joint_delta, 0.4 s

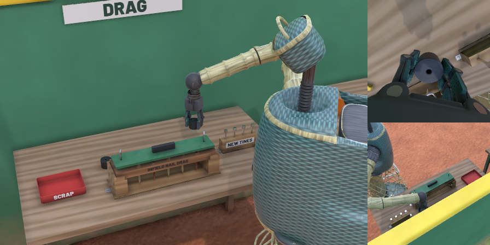R joints 142 79 22 113 -88 -72 -53, 583 -547 900, -1 1 -100, -99 15 1, 52. Torso joints 669. Camera 27 1431 2116, 25 -82 -51, -96 -29 0

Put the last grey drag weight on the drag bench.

R390447477477475640522490
